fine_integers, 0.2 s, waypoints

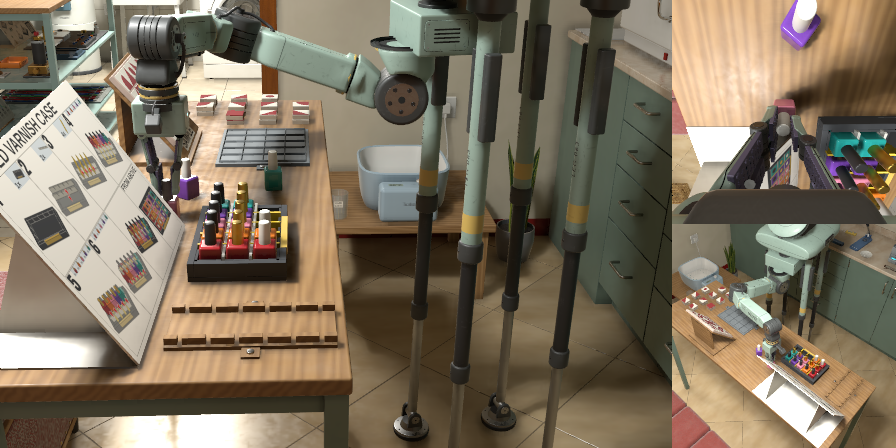R 719 264 68, 0 0 -100, -98 19 0, 15. Base. Camera 737 1594 562, -21 -89 -40, -97 23 1
71907,26399,6754,19933,-24238,2,1493,0,0,0

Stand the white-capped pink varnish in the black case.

71861,26410,8213,19931,-24247,-5,720,-1,3,0
